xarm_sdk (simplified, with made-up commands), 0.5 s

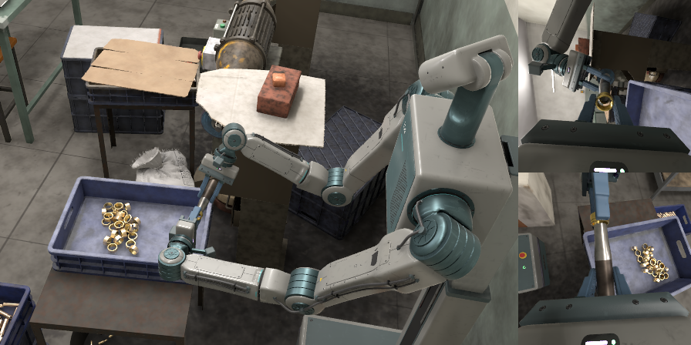R 636 -181 848, 28 42 -86, 96 -13 25, 29. L 645 -82 863, -9 -99 -14, 0 14 -99, 31. Camera 401 993 2103, 5 -72 -69, -99 -15 8
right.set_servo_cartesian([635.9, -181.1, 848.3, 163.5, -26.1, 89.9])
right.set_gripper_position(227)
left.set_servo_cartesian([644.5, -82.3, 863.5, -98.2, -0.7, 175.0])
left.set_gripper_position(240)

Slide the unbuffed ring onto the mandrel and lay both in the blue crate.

right.set_servo_cartesian([635.2, -181.0, 850.9, 163.4, -26.2, 90.0])
right.set_gripper_position(0)
left.set_servo_cartesian([642.0, -112.2, 859.5, -98.2, -0.7, 175.0])
left.set_gripper_position(0)
